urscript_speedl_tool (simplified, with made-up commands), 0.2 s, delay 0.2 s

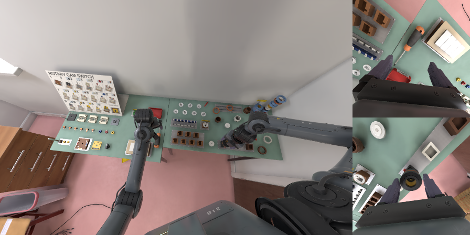R 321 739 141, 0 100 0, 70 0 -71, 61. L -144 695 211, 0 100 0, -94 0 -33, 94. Base. Camera 821, 0 92 39, 100 0 0

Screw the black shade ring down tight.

right: speedl(in_tool([-0.002, 0.001, 0.000, 0.01, 0.03, -2.05]), a=5)
right: rq_move(89)
left: speedl(in_tool([0.000, 0.000, 0.000, 0.00, 0.00, 0.00]), a=5)
left: rq_move(0)
set_base([0.000, 0.000, 0.00])
